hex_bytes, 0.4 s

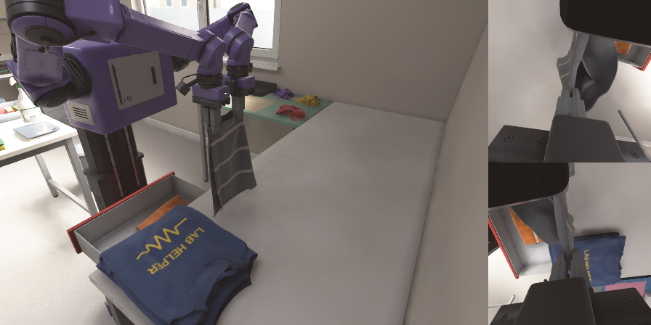R -89 310 727, 0 100 0, 84 0 -55, 10. L -18 309 838, 0 100 0, -84 0 54, 3. Base. Camera 1416, 0 50 86, 100 0 0

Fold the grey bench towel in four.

7D57CF7F67EC814850F8A8288077F88067FE83DFCC800800800
